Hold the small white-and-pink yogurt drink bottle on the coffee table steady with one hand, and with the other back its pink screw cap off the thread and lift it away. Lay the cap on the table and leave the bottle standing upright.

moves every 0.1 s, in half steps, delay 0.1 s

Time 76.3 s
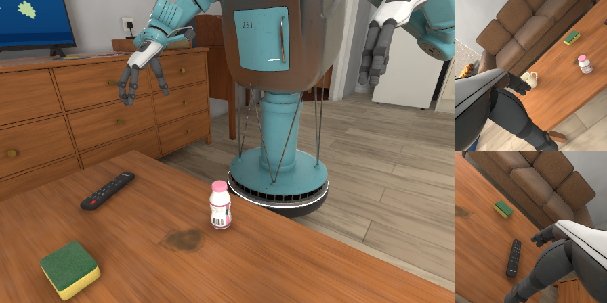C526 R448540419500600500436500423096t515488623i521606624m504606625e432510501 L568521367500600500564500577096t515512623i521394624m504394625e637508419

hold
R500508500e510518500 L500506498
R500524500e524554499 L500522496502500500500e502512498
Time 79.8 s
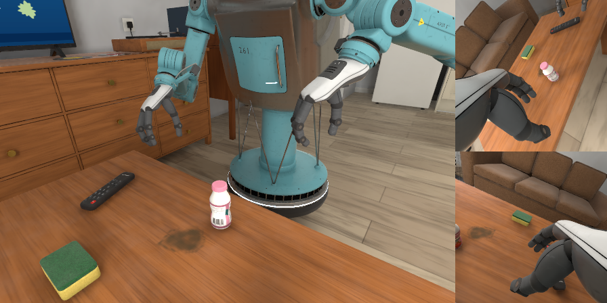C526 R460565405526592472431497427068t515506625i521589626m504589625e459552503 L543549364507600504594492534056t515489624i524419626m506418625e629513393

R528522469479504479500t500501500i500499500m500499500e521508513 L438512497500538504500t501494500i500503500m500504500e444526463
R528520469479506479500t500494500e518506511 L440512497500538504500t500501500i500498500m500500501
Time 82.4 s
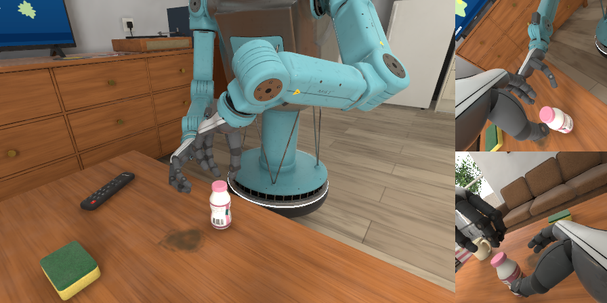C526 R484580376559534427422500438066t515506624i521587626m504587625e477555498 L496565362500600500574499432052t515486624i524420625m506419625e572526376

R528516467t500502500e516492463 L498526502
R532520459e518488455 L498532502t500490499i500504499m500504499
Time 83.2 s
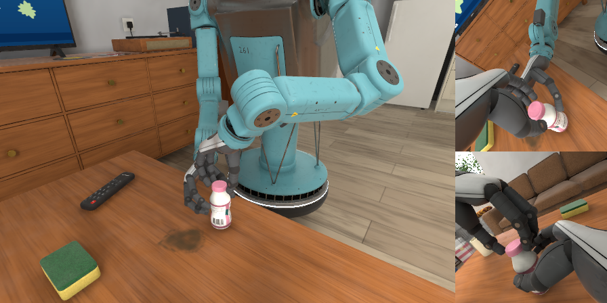C526 R494586364559534427422500438048t515518624i521579625m504582625e485551483 L495575362500600500574499432041t515481624i524425626m506425625e572529378

R500500500t499493501i500503500m500500501
Rt500500501i500498500m500498500 Lt500496500i500504500m500503500
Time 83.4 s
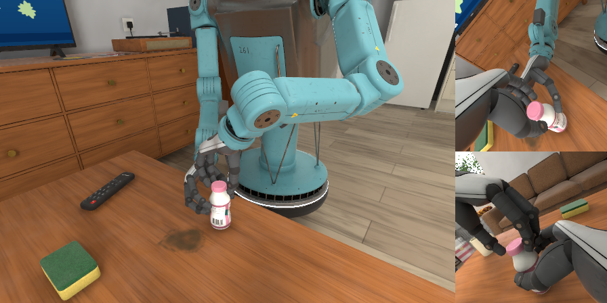C526 R494586364559534427422500438044t516520624i521578625m504580625e485551483 L495575363501600500574499432042t515482624i524424626m506425626e572529378

Rt500497500m500496500 Lt500495500i500506500m500506500
Ri500500501m500495500 Lt500495500i500506500
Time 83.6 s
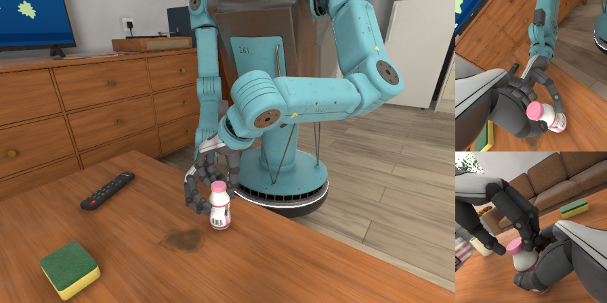C526 R494586363559534427422500438048t515517625i521579625m504580625e485550483 L495575363500600500574499432039t515480624i524426626m506426626e572529378

Ri500501500m500495500 Lt500495500i500507500m500506500
Rt500499500m500495500 Lt500496500i500507500m500506500
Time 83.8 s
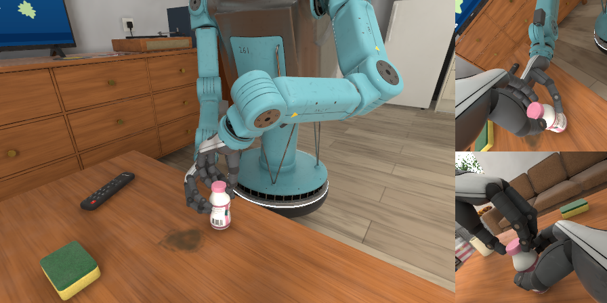C526 R494586363559534427422500438045t515517624i521579626m504576625e485550483 L495575363500600500574499432032t515477624i524430626m506430626e572529378

Rm500495500 Lt500496500i500507500m500501500
Rt500500501i500499500m499500500 Lt500499499i500502499m500502499
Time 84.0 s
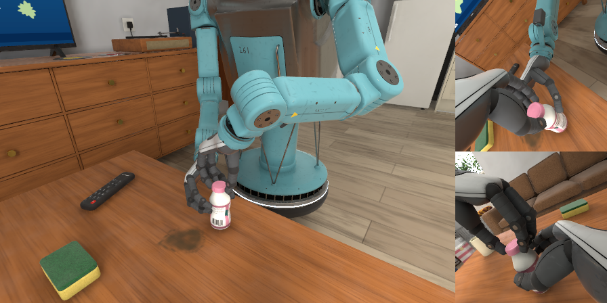C526 R494586363559534427422500438045t515517624i521579625m504574625e485550483 L495575363500600500574499432028t515477625i524434626m506432626e572529378

Rt501516498i500489499m500496499 Lt501483495i499508497m500508496
Rt502532492i499479496m500491497 Lt503469489i498514495m499515494
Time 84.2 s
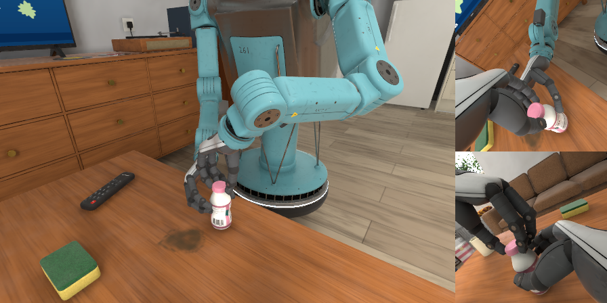C526 R494586363559534427422500438045t515517624i521578625m504574625e485550483 L495575363500600500574499432028t515477624i524434626m506432626e572529378

Rt504542484i499473492m501485495
R500500500t504539485 Lt503470490i497515495m499515494
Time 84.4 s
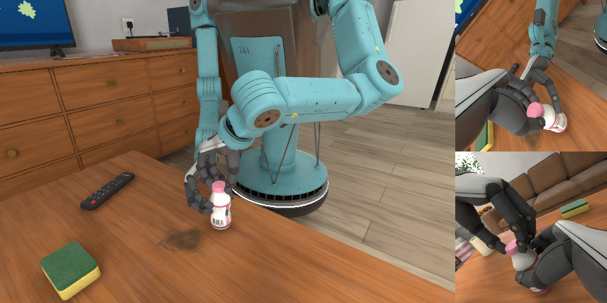C526 R494586363559534427422500438038t515521624i521575625m504573625e485551483 L495575362500600500574499432025t515474624i525435625m506433625e572529378

R500504500t505540485i499472492m501483495
R498508502 Lt504470489i497516495m500516494
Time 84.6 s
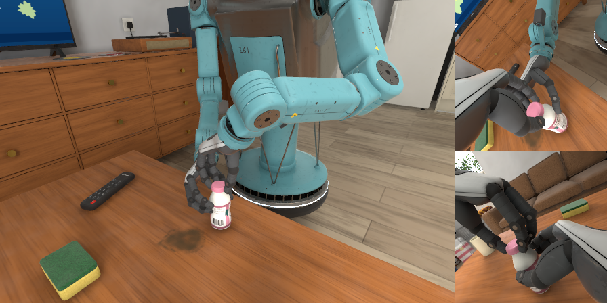C526 R495586363559534427422500438037t515522624i521575625m504573625e485550483 L495575363500600500574499432024t515474624i524435625m505433625e572529378

R498508502t504539484 Lt504469488i498517494m500516493
R500508502t504540484 Lt505465485i497519493m500518492
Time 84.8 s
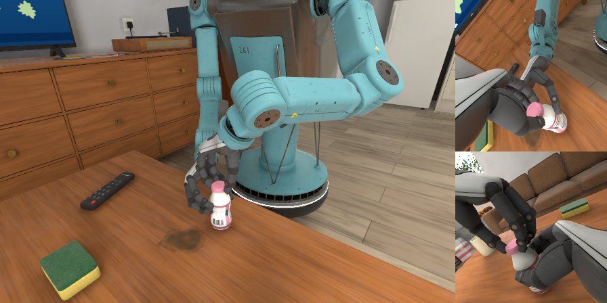C526 R494586363559534426422500438037t516522624i520574625m504572625e485550483 L495575363501600500573499432024t515474624i524435625m505433625e572529378

Lt505462483i497520492m500520491
Lt505461483i496521492
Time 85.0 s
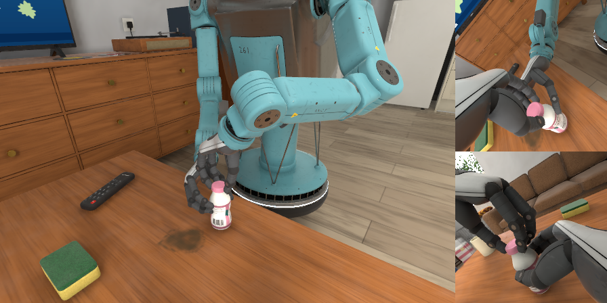C526 R494586363559534426422500438036t516522624i520574625m504572625e485550482 L495575363501600500574499432024t515473624i524435625m505433625e572529378

L500500500500496500500
L498500500500474500500
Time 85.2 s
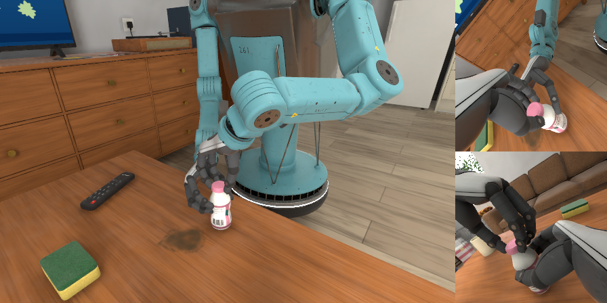C526 R494586363559534426422500438036t516522624i520574625m504572625e485550482 L495575363501600500574499432024t515473624i524435625m506433625e572529378

L498500500500450500500
L500500500500426500500
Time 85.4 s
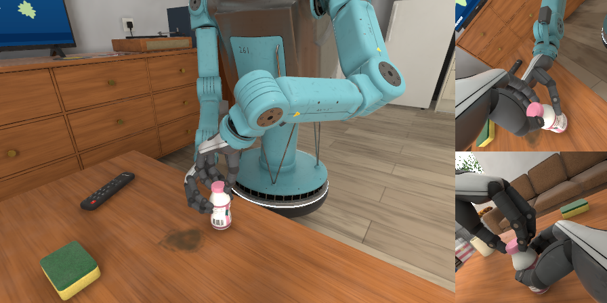C526 R494586363559534426422500438036t516522624i520574625m504573625e485550482 L495575363501600500581499442024t513473624i524436625m506433625e573530379

L500500498500408500500
L498500498500396500500t511461482i497517493m499522490
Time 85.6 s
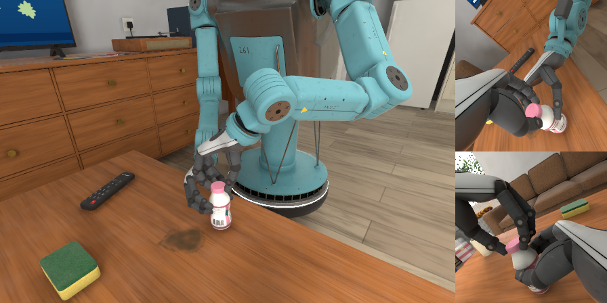C526 R494586363559534426422500438036t517523624i520575626m504573626e485550482 L495575363501600500594499467023t509473623i524438625m506432625e579532381

L498498498500388500500e526542549
Rt502537485i500470490m500482493 L498498498500384500500t518461482i497515494m499524489
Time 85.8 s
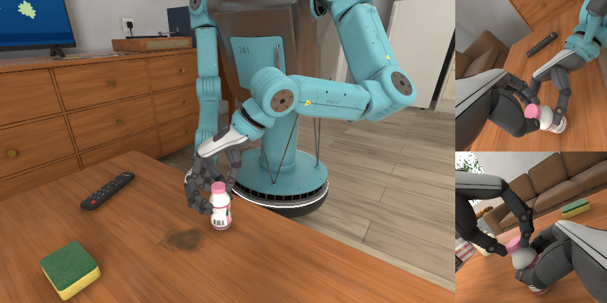C526 R494586363559534427422500437036t517523624i520576626m505573626e485550482 L495575363501600500600499504022t506472623i524439624m507431625e584535384

L498500498498382500500
L498500498498384500500t512462483i496518493
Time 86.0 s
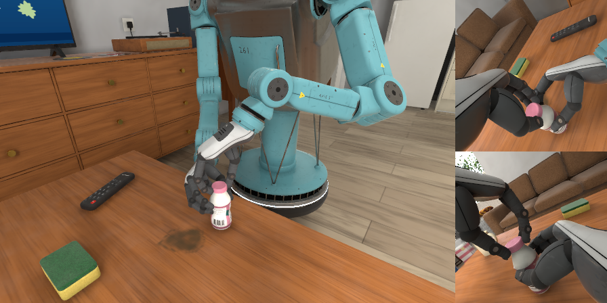C526 R495586363559534427422500437036t516523624i521575626m504573626e485550482 L495575363501600501590499545023t514473624i524436625m508432625e585541390

Rt502539484i499472491m500484494 L498498500500384500500
L498498500500384498500t504461482i496520492m496521490e407528558
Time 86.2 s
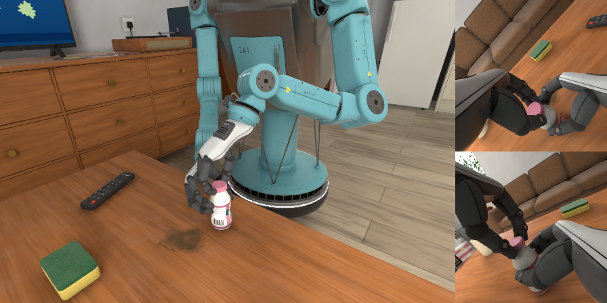C526 R495586363559534427422500438036t516522624i521574625m504572625e485550482 L495575362500600501564499577024t519473624i524436625m509434625e580546397

L498500500500384498500e402508533
L498498500500384498500t501461482m497519491
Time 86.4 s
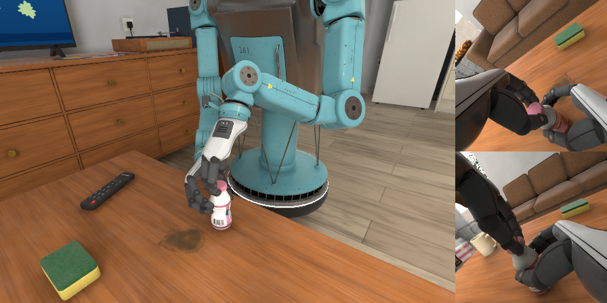C526 R495586363559534426422500438036t516522624i521574625m504572625e485550483 L495575362499600501527499596023t521473624i523436625m507435625e571549404

L498498500500392498500
L498498502500432496500
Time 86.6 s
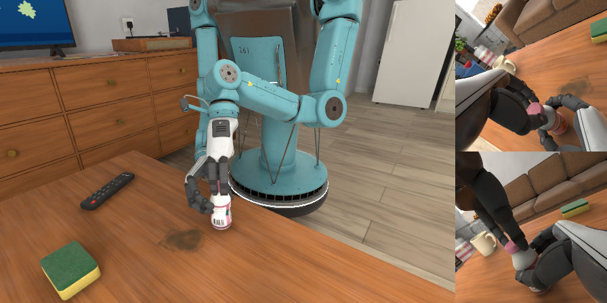C526 R495586363559534426422500438036t516522624i521574625m504572625e485550482 L495575362498600501485499599023t521473624i523436625m504435624e561549407

L498498502500474496500t500461482m501517492
Lt499464484i498519493m501516493
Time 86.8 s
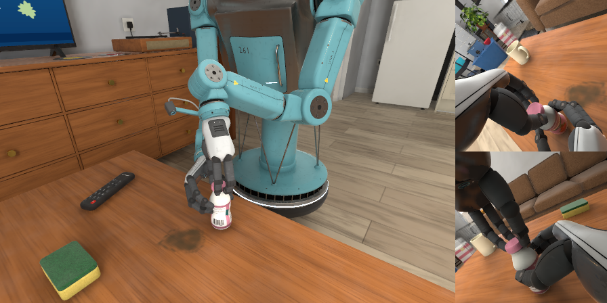C526 R495586363559534426422500438036t516522624i521574625m504572625e485550482 L495575362499600501466499594023t521473624i523436625m504435624e553548410

Lt497471489i499515495m501513495
L500498502500500500500t497472490i499514495m501512495
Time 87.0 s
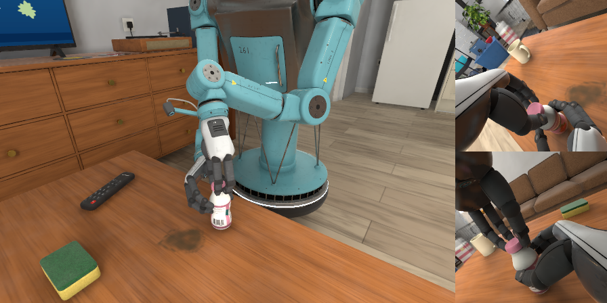C526 R494586363559534426422500438036t516522624i521574625m504572625e485550483 L494575362500600501465499594023t520473624i523436625m505435625e552548410

Lt497472490
Lt499485496i499507498m500507498
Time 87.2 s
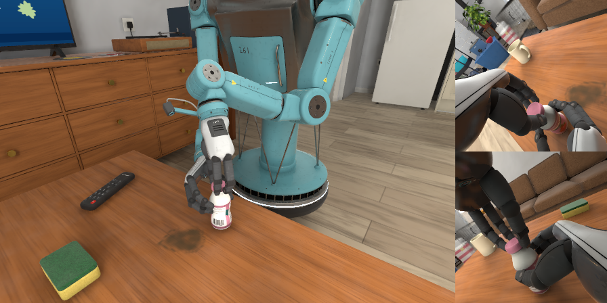C526 R495586363559534426422500438036t516522624i521574625m504572625e485550483 L494575362500600500465499594024t518474624i524435625m505434625e552548410

Lt502500500i499500500m499501500
Lt502501500i499499500m499500500
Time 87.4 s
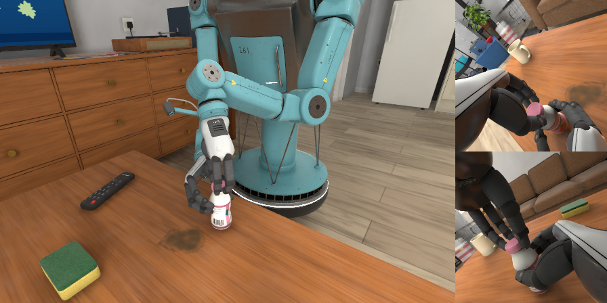C526 R495586363558534426422500438036t516522624i521574625m504572625e485550483 L494575362500600500465499594025t518474624i524435625m505433625e552548410

Lt502501500i499499500m500499500
Lt501501499i500498499m500499499
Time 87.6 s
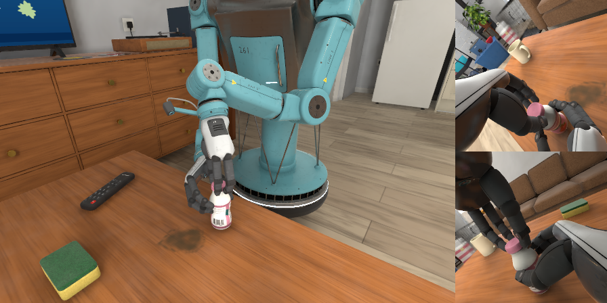C526 R494586363559534426422500438036t516522624i521574625m504572625e485550483 L494574362500600501465499594028t519476624i523433626m505432626e552548410

Lt501502499m500498499
Lt499505500i500494500m500494500
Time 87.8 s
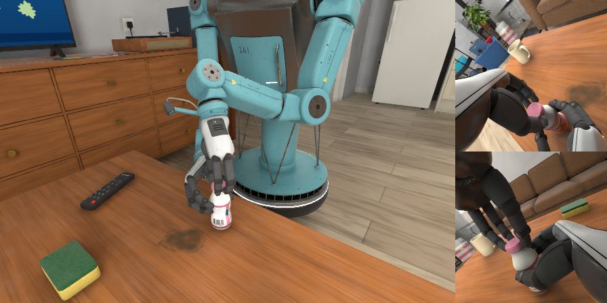C526 R494586363559534426422500438036t516522624i521574625m504572625e485550483 L494574362500600501465499594029t519476624i523432625m505431625e552548410

Lt497504500m501494500
L500502498500524500500t496502500m501497500e527504485
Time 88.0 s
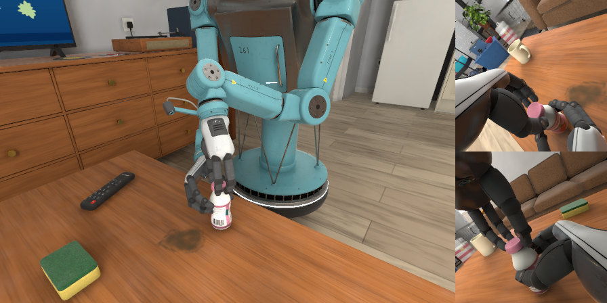C526 R494586363559534426422500438036t516522624i521574625m504572625e485550483 L494574362500600501465499594035t519479624i523430625m505428625e552548410

L500502498500570500500t497500500m501500500
L502502498500602500500
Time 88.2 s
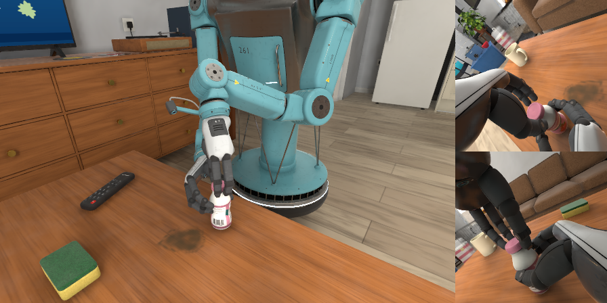C526 R494586363559534426422500438036t516522624i521574625m504572625e485550482 L494574362500600501478499597038t517480624i523427625m506426625e553548409

L500500502500614500500i501500500e606494455
L500500502500616500500
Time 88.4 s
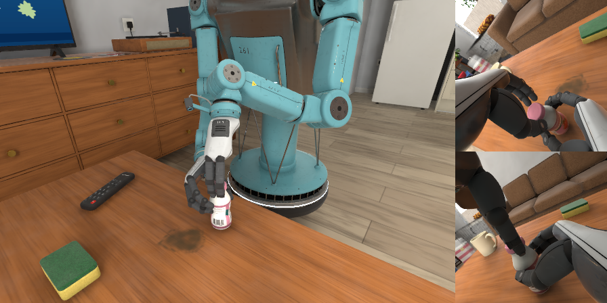C526 R494586363559534426422500438036t516522624i521574625m504572625e485551483 L495575362500600500517499599038t516480624i523427625m506427625e563549405

L502500502502616500500
L502500500502616502500
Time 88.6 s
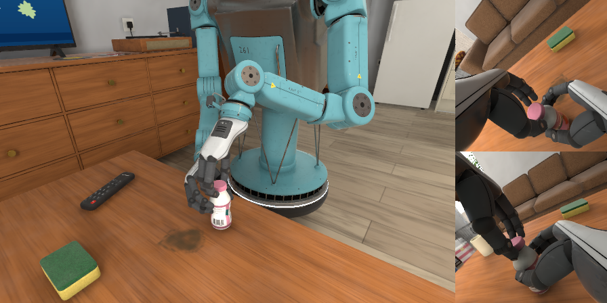C526 R494586363559534426422500438036t516522624i521574625m504572625e485550483 L495575362501600500556499583038t516480624i524427625m506427625e574547400

L500498498502616502500
L500498498502614502500
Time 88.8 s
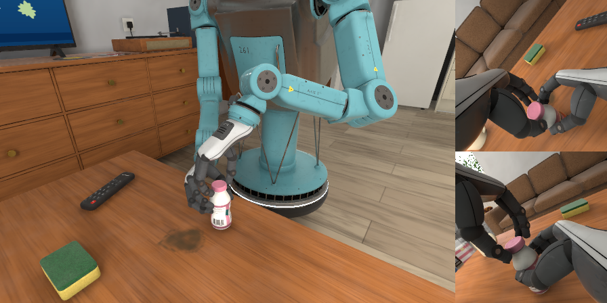C526 R494586363559534426422500438036t516522624i521574625m504572625e485550482 L495575362502600500585499553038t516480624i524427625m506427625e582543393

L500498498502614502500
L502498498502614502500
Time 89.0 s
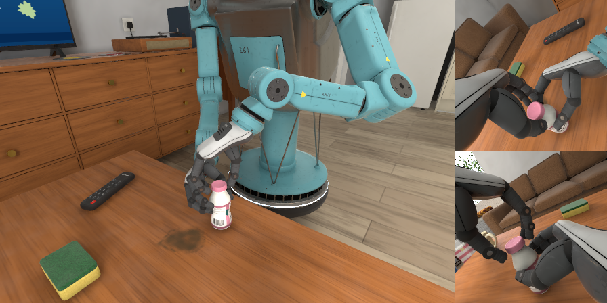C526 R494586363559534426422500438036t516522624i521574625m504572625e485550482 L495575362502600499599498515038t516480624i524427625m506427625e586537386

L500498498502616500500
L498496498502592502500
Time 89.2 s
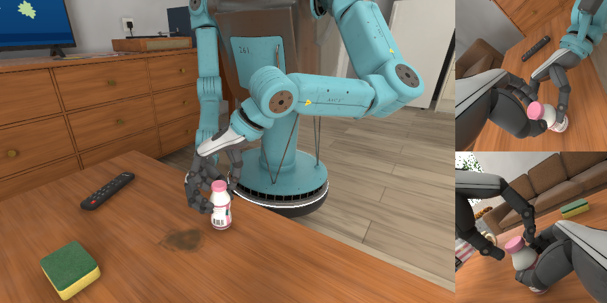C526 R494586363558534426422500438036t516522624i521574625m504572625e485550482 L495575362502600499597498474038t516480624i524427625m506427625e584532381

L498496500502546502500
L500500500502512500500
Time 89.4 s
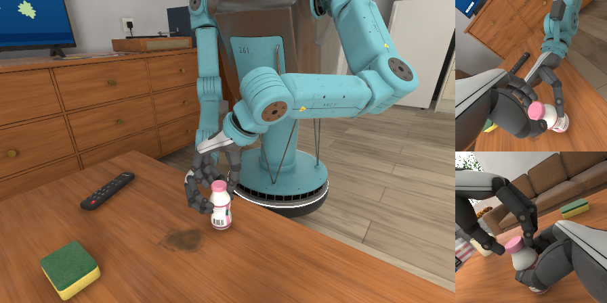C526 R495586363559534426422500438036t516522624i521574625m504572625e485550482 L495574362500600499585499447038t516480624i524427625m506427625e578528377

hold
Lt499496500i500505500m500505500
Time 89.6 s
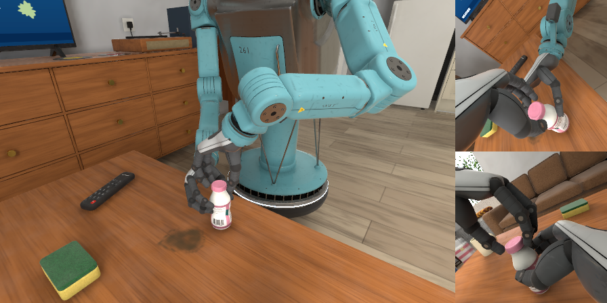C526 R494586363558534426422500438036t516522624i521574625m504572625e485550482 L495574362501600500584499445038t516480624i524427625m506427625e577528377

L500500500500500500500
Rt501539484m500485495 Li500505500
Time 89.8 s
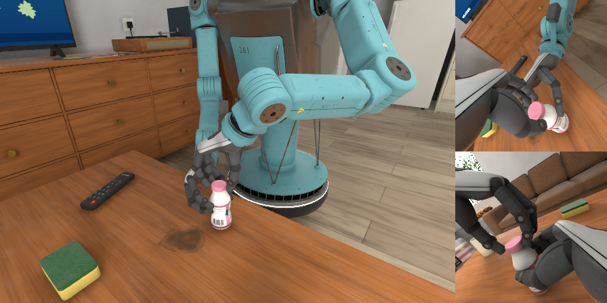C526 R494586363558534426422500438036t516522624i521574625m504572625e485550483 L495574362501600500584499445034t515478624i524429625m506429625e577528377

Lt500497500i500505500m500505500
Lt500502500i500506500
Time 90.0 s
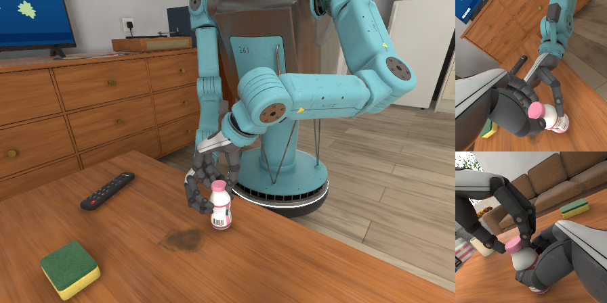C526 R495586363559534426422500438036t515522624i520574625m504572625e485550482 L495574362501600500584499445030t515477624i524432626m506431625e577528377

Lt500498500i499502500m500501500
Lt501490498i499504498m500503498
